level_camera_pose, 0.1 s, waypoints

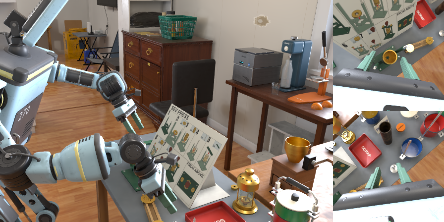R 29 578 769, 55 84 -2, -3 -1 -100, 45. L -110 540 1197, 51 85 -15, -29 1 -96, 70. Base. Camera 765, 1 35 94, 100 -2 0
R507644442555584498497499400045 L473635549551585485471501404070 B500500500

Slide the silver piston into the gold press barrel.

R510649439556583496495499400045 L467629566549585482464501407070
